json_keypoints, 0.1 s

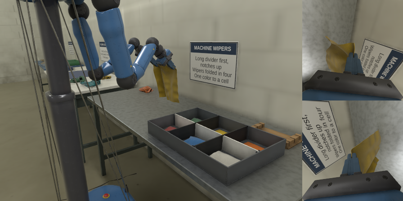R 570 2 309, 72 11 -68, -69 1 -73, 2. L 569 194 308, 72 -5 -69, 69 0 72, 2. Base. Camera -270 -1125 512, 49 82 -29, 85 -52 -5
{"right": {"points": [483.1, -10.8, 391.3, 577.3, 2.4, 317.2, 562.2, 2.6, 301.3]}, "left": {"points": [483.2, 199.4, 391.5, 577.0, 193.5, 316.1, 561.8, 193.6, 300.3]}, "base": [0.0, 0.0, 0.000]}

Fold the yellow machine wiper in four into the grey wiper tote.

{"right": {"points": [483.1, -10.8, 391.3, 576.6, 2.4, 316.5, 562.8, 2.6, 302.0]}, "left": {"points": [483.3, 199.5, 391.3, 576.6, 193.6, 315.3, 562.5, 193.7, 300.8]}, "base": [0.0, -0.1, 0.000]}
